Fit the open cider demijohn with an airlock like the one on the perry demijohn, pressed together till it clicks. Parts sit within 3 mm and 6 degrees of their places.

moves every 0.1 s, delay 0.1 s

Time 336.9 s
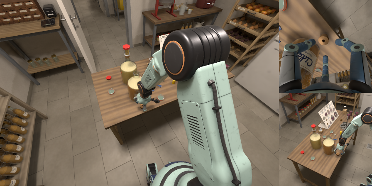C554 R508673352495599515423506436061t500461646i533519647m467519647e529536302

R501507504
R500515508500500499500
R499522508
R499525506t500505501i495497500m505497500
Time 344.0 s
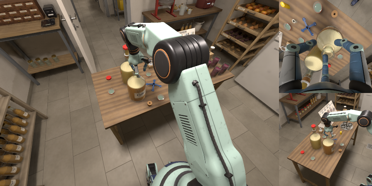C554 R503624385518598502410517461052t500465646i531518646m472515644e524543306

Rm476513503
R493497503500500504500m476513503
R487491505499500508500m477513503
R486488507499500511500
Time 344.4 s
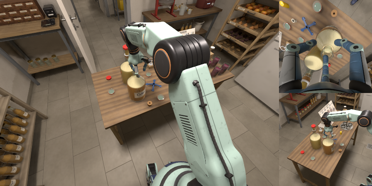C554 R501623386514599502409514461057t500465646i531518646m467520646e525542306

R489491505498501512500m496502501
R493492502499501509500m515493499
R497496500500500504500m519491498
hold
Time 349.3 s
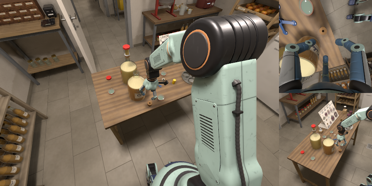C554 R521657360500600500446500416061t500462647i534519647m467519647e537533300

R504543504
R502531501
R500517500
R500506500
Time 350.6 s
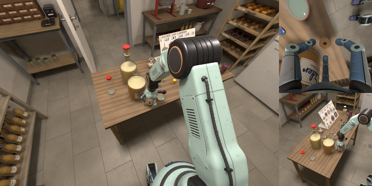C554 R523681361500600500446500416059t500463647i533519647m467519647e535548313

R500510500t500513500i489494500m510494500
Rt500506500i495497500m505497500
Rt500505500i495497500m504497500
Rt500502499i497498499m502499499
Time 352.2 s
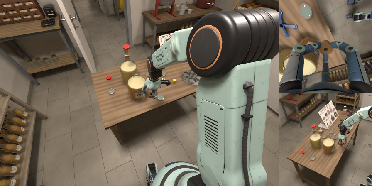C554 R521642357500600501437500422030t500479645i520512646m479512646e539524291

R486454514499517500500
R484458519499518500500
R481461523500518500500
R478463527500517500500
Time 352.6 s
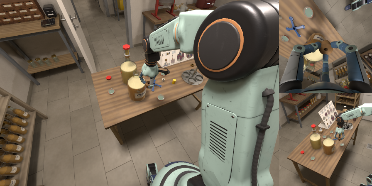C554 R515622364500600500419500441030t500479645i520512646m479512646e538523289

R476466531500515500500
R474473534500512500500
R472481535500507500500
R474491531500504500500
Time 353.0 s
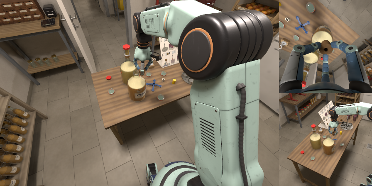C554 R505608378500600500409500459030t500479645i520512646m479512646e532532299

R481500523
R489503513
hold
hold
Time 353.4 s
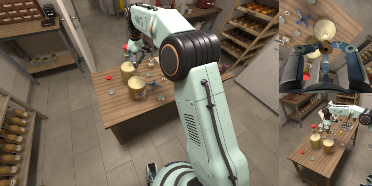C554 R498607386500600500408500462030t500479645i520512646m479512646e528540305

hold
hold
hold
R501509501500500501500
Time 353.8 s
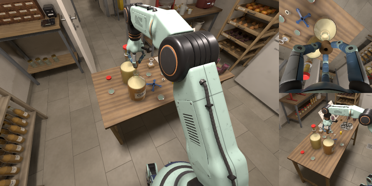C554 R498607386500600500408500461030t500479645i520512646m479512646e528540305

R502517501
R502521501499500501500
R501521501
R501517501
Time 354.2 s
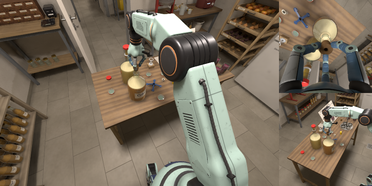C554 R498616387499600499408498461030t500479645i520512646m479512646e528542306

R500514500
R500513499
R500512500
R500511500
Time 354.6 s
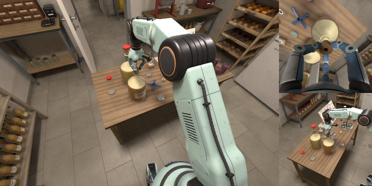C554 R498622387499600499408498461030t500479645i520512646m479512646e528543307

R500510500
R500509501
R500512501
R500515501
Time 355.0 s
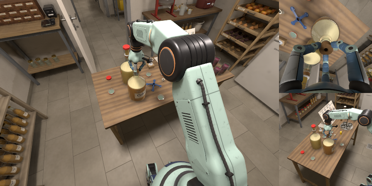C553 R498624387498600500408498461030t500479645i521512646m479513645e528543308

R499518501
R499517501
hold
hold
R499510501t500515493i480488490m520488490
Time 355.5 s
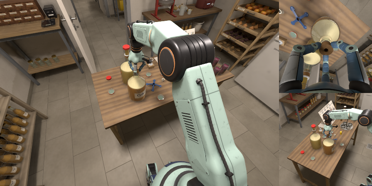C553 R498624388498600500408498462030t500479645i521513645m479513645e528543308

R499504501t500500501i499500500m501500500
R499503501t500498500i501501500m499501500
Rt500496500i502502500m497502500
Rt500490500i507504500m492504500
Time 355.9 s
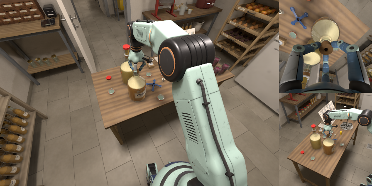C554 R498624387499600499408498462035t500476646i523514646m478514646e528543307

Rt500488501i509505501m490505501
Rt500491501m493503501
Ri503501501m497501501
hold
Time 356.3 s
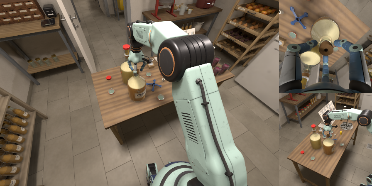C554 R498625387499600499408498461055t500465646i531518647m469518646e528543307

hold
R500491500t500495500i504502500m496502500
R502482500
R512479504
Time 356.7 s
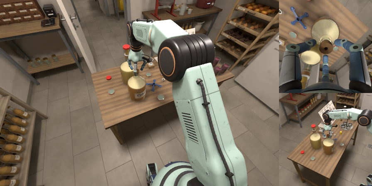C554 R499620387499600500408499461061t500461646i533519647m467519647e528542307

R524481509m498501500
R537491513
R545503513
R549511512
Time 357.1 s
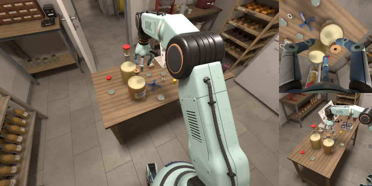C554 R514616391499600499408498461064t500460646i535520647m465520647e535542308

R550515510500501500500
R550517508500503500500
R549518507500504499500
R548520506500504499500
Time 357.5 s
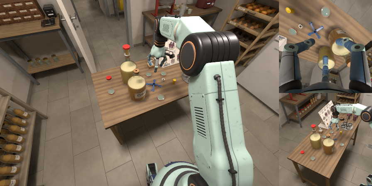C554 R536624395498600499406498465064t500460646i535520647m465520647e545543311

R548521505501505499500
R549521504501505499500
R549520504501505499500
R548521503500505499500
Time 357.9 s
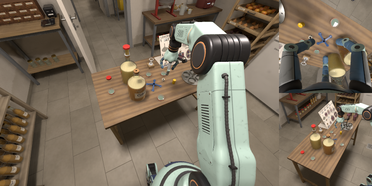C554 R558633396499600500404499472064t500460646i535520647m465520647e554546313

R547521503500504499500
R546520504501503499500
R543519503500503500500
R534515502500502500500
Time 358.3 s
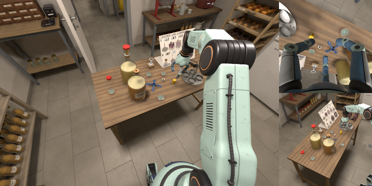C554 R579642397499600500403499477064t500460646i535520647m465520647e564552316

R522509502
R510504501
hold
hold
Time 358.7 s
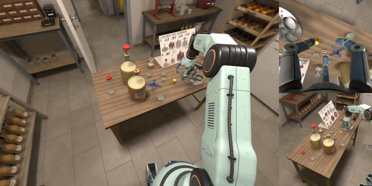C554 R585644398500600500403500478064t500460646i535520647m465520647e567554317

R500500500
B501500500
B507501505
B517502513
B530504522
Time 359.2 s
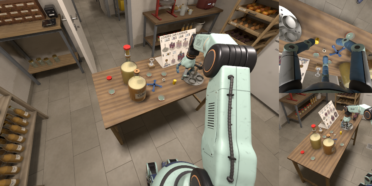C553 R585644398500600500403500478064t500460646i535520647m465520647e567554318

B541505529
B550507536
B556508541
B561509545
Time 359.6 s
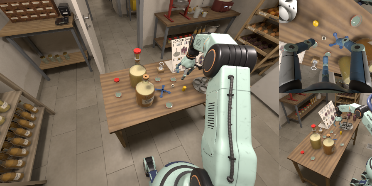C553 R585644398500600500403500478064t500460646i535520647m465520647e567554318

B562509546
B562510546
B557509543
B552508539
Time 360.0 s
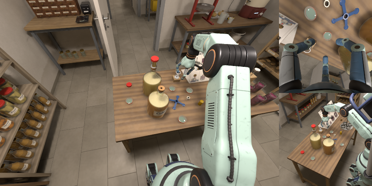C554 R585645397500600500403500478064t500460646i535520647m465520647e567554317

B544506532
B534504525
B523503518
B510501508
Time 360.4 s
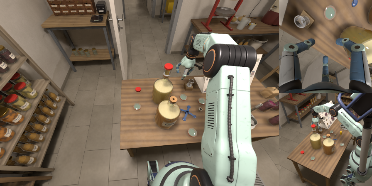C554 R585645397500600499403500478064t500460646i535520647m465520647e567554316

hold
hold
hold
hold
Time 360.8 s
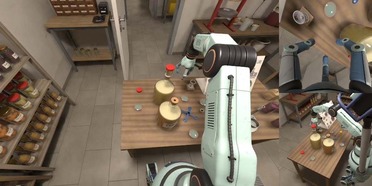C554 R585644398500600500403500478064t500460646i535520647m465520647e567554317

hold
hold
hold
R508500501
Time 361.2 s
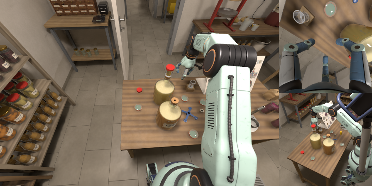C554 R585644398500600500403500478064t500460646i535520647m465520647e567554317

R517501503500501500500
R528503504500504500500
R537504505500508500500
R542505507500511500500
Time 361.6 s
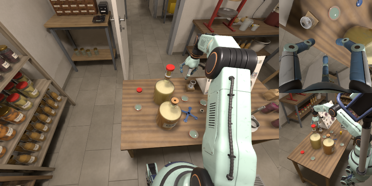C554 R596645399500600500401500484064t500460646i535520647m465520647e573560319

R543508507500511500500
R538516506500507499500
R529522505500503499500
R516522503
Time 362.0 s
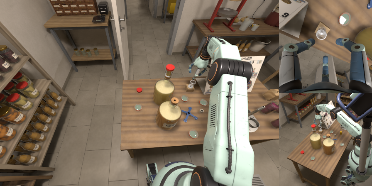C554 R613652401500600499400500495064t500460646i535520647m465520647e582574322

R505516501
R500509500
hold
R500500500
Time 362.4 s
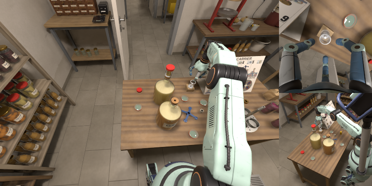C554 R614656401500600500400500495064t500460646i535520647m465520647e583577322

hold
R500501499
R501509498
R502518498501500500500
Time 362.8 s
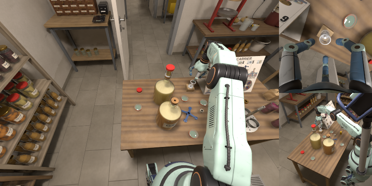C554 R614658401500600500400500495064t500460646i535520647m465520647e583577322

R502526499
R501529499t500506500i494497500m505497500
R500524500t500512500i489494500m511494500
R500516500t500512500i489494500
